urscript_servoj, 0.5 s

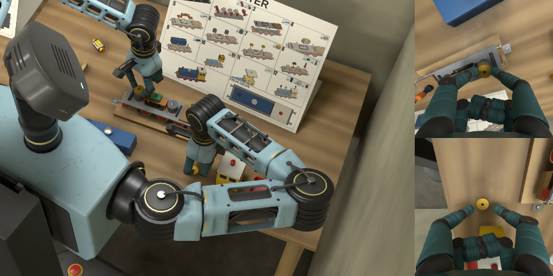R joints 87 56 -104 130 78 -79 65, 352 -171 42, 0 0 -100, 98 17 0, 32, tips 19 -24 131, 19 24 131, -19 -19 81, -19 12 105. L joints 114 19 -123 99 -69 64 145, 449 55 94, 0 0 -100, 24 97 0, 18, tips 18 18 133, 19 -16 133, -19 19 81, -19 -12 105. Torso joints 677. Base. Camera -388 -540 1459, 48 24 -84, 52 -85 6
servoj([1.5239, 0.9851, -1.8167, 2.2650, 1.3625, -1.3715, 1.1295]) # right
rq_move(182) # right
set_thumb([0.019, -0.024, 0.131]) # right
set_index([0.019, 0.024, 0.131]) # right
set_middle([-0.019, -0.019, 0.081]) # right
set_ring([-0.019, 0.012, 0.105]) # right
servoj([1.9923, 0.3365, -2.1434, 1.7329, -1.2113, 1.1176, 2.5273]) # left
rq_move(214) # left
set_thumb([0.018, 0.018, 0.133]) # left
set_index([0.019, -0.016, 0.133]) # left
set_middle([-0.019, 0.019, 0.081]) # left
set_ring([-0.019, -0.012, 0.105]) # left
set_torso([0.677])
set_base([0.000, 0.000, 0.0000])

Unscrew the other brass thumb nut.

rq_move(181) # right
set_index([0.019, 0.025, 0.132]) # right
set_middle([-0.019, -0.021, 0.085]) # right
set_ring([-0.019, 0.021, 0.092]) # right
servoj([1.9889, 0.3346, -2.1447, 1.7328, -1.2153, 1.1144, 2.5248]) # left
rq_move(143) # left
set_thumb([0.018, 0.034, 0.132]) # left
set_index([0.019, -0.027, 0.133]) # left
set_middle([-0.019, 0.021, 0.085]) # left
set_ring([-0.019, -0.021, 0.092]) # left
set_base([0.000, 0.000, -0.0002])
